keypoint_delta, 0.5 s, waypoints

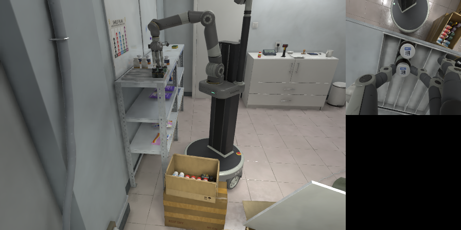R -130 397 1712, 4 100 2, 11 2 -99, 30, tips 0 -29 176, 30 95 176, 0 25 178, -30 94 176. Base. Camera 1577, -1 46 89, 100 3 0

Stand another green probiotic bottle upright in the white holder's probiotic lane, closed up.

R503503510500503474497499504t500507498i500500500m500489496r500500500 B500500500
